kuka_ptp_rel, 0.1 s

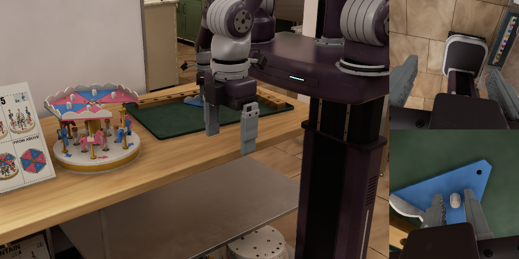R joints 111 87 15 38 0 41 116, -124 -668 829, 0 0 -100, 74 67 0, 28. L joints -3 17 30 95 0 38 3, 438 167 1108, 0 0 -100, 0 -100 0, 94. Torso joints 866. Base. Camera 944 770 1466, -53 -75 -40, -81 58 -2

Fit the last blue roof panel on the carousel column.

R: PTP_REL {A1 0.04, A2 0.05, A3 0.08, A4 0.02, A5 0.00, A6 -0.15, A7 -0.05}
